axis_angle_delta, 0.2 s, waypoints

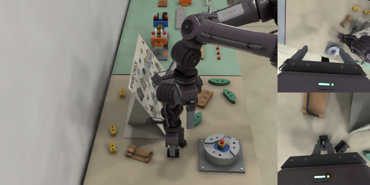R 505 -90 24, 0 0 -100, -28 -96 0, 18. L 506 81 367, 0 0 -100, 0 -100 0, 110. Base. Camera 757 979 1161, -10 -79 -61, -98 16 -5

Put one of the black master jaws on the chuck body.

right position: 0.0 0.0 0.6; gripper: 0.0
left position: 0.0 0.0 0.0
base: 0.0 0.0 0.0
